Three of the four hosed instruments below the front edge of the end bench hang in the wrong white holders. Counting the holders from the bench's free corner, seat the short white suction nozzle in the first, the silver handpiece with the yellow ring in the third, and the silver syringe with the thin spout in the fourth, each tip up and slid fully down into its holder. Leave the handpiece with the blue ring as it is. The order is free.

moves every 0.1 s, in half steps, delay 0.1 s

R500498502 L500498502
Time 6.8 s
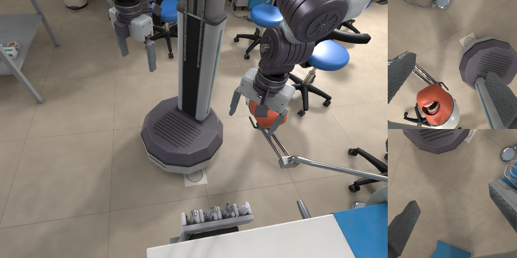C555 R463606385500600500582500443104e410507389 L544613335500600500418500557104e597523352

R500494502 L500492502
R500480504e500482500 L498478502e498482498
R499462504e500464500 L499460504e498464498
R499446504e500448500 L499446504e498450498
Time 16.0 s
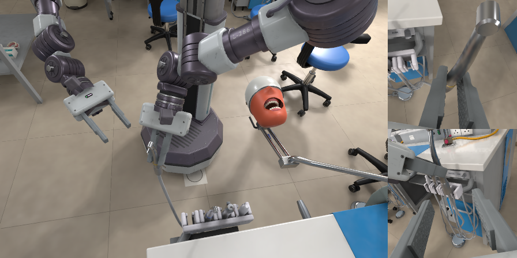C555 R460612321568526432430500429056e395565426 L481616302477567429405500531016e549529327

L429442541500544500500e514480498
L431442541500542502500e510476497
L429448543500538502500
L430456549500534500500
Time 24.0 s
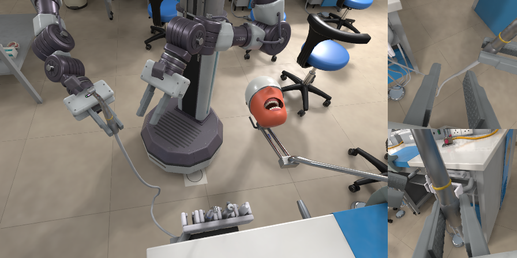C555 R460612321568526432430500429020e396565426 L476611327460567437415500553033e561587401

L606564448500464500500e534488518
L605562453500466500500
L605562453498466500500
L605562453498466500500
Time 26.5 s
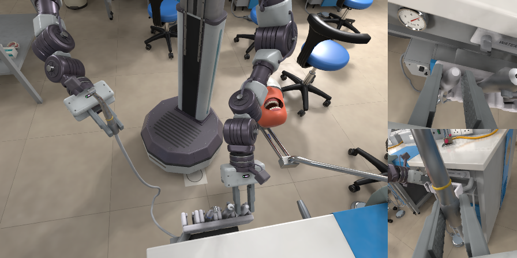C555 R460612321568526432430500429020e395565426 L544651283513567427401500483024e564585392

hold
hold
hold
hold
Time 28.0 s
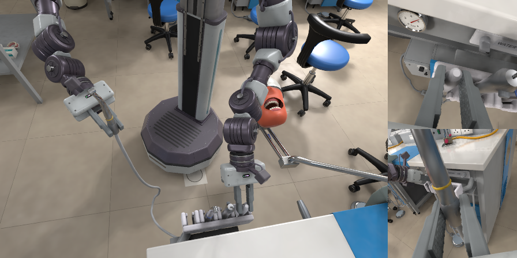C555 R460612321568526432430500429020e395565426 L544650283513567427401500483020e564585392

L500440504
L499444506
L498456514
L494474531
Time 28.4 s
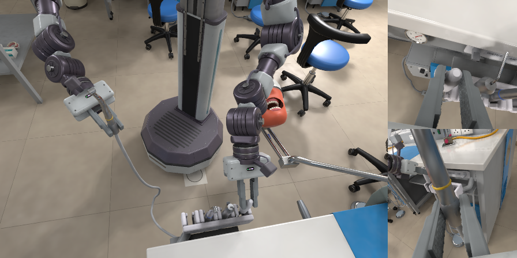C555 R460612321568526432430500429020e395565426 L544640284512567427401500483020e568583393

L490488550
L473498558e503502528
L458502550e488508516
L433506525e461518491
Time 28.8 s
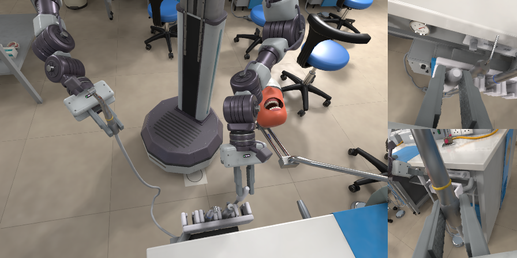C555 R460612321568526432430500429020e395565426 L540638292512567427401500483020e570583398

L413508501e436526472
L397510483e416526456
L391510479e405524451
L391508479e404518454
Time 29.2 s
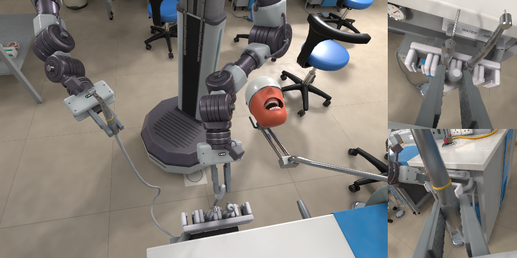C555 R460612321568526432429500429020e395565426 L524640292513567427401500483020e561587395

L401506482e410514459
L424504487e430506468
L449502492
L473500497
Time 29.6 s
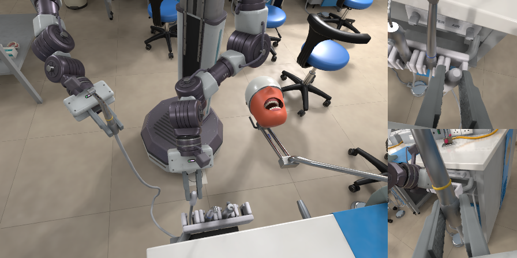C555 R460612321568526432430500429020e395565426 L507642288513567427401500483020e545589388

hold
hold
hold
hold
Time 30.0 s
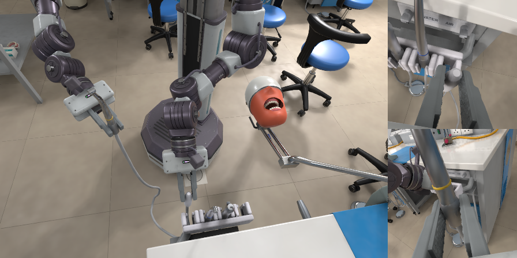C555 R460612321568526432430500429020e395565426 L505642288512567427401500483020e542589386

hold
hold
hold
hold
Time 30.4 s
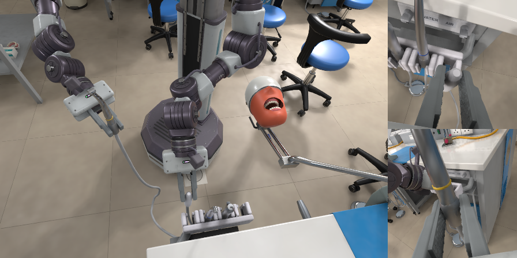C555 R460612321568526432430500429020e395565426 L505642288512567427401500483020e542589386

hold
L501498494
L504498483
L506498471
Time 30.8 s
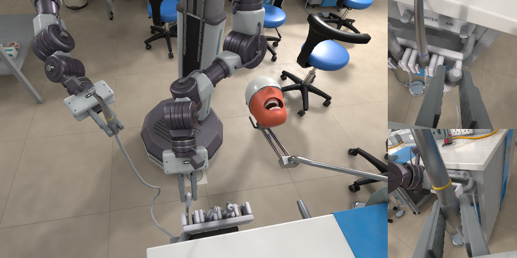C555 R460612321568526432430500429020e395565426 L505642287513567427401500483020e542589386

L507498463
L505496463
L504496467
L503496477
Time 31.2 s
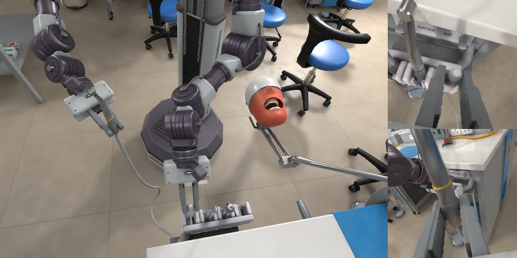C555 R460612321568526432430500429020e395565426 L506642280513567427401500483020e540588382

L504496485
L501500494
L500506500
L500516502
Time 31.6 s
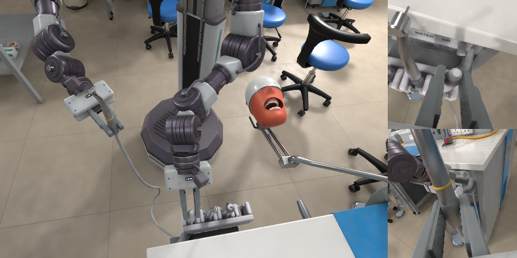C555 R460612321568526432430500429020e395565426 L507643277512567427401500483020e539588380

L500524504
L500530502
L498532502
L498526502
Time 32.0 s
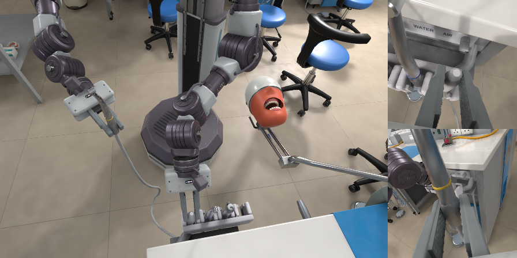C555 R460612321568526432430500429020e395565426 L507648277513567427401500483020e537588381

L499518504
L500508504
hold
hold
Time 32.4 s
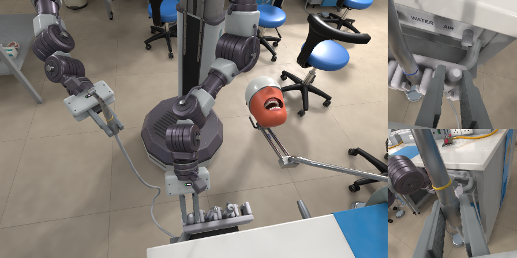C555 R460612321568526432430500429020e395565426 L507651277512567427401500483020e536588380

hold
hold
hold
hold
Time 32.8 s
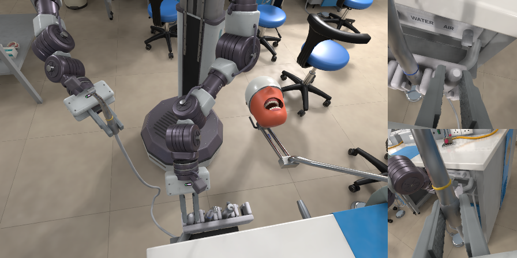C555 R460612321568526432430500429020e395565426 L507651277512567427401500483020e536588380

hold
L500500502500500500513
hold
hold
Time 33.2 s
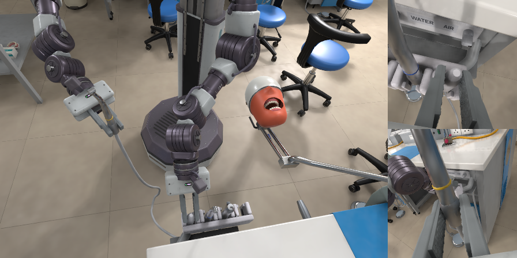C555 R460612321568526432430500429020e395565426 L507652277512567427401500483022e536588380

hold
hold
hold
L500496504
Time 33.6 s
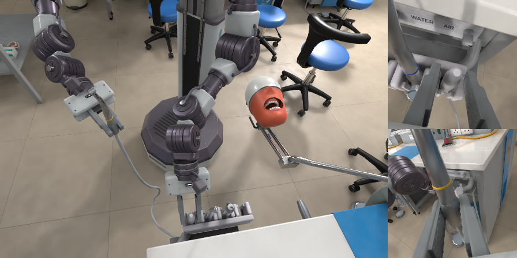C555 R460612321568526432430500429020e395565426 L507652277512567427401500483033e535588380

L498494514
L496494531
L495492553
L498488569
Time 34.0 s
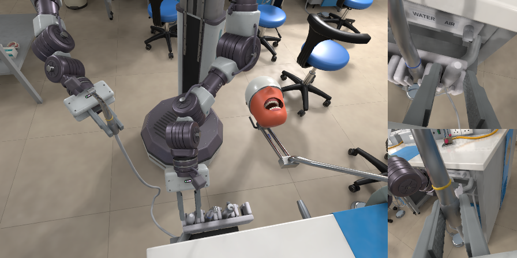C555 R460613321568526432430500429020e395565426 L506651280512567427401500483033e536589382

L522488566e541508541
L551490550e559502535
L583490532
L598492524
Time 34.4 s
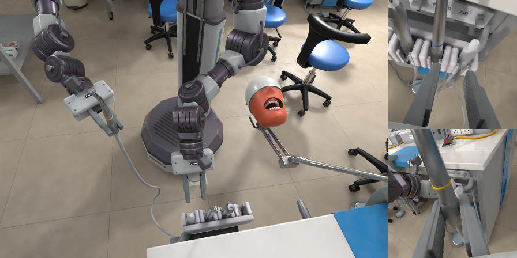C555 R460612321568526432430500429020e395565426 L512649291512567427401500483033e544590390

L596492506
L577494486
L550496466
L528498452
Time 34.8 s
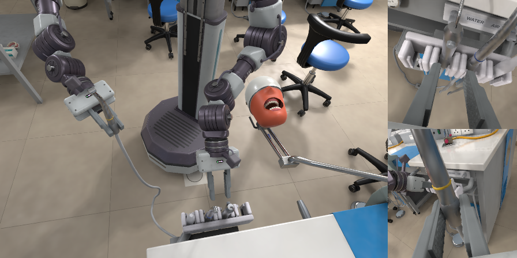C555 R460612321568526432430500429020e395565426 L528649291512567427401500483033e557588395

L512498450
L509498457
L505498473
R500496504
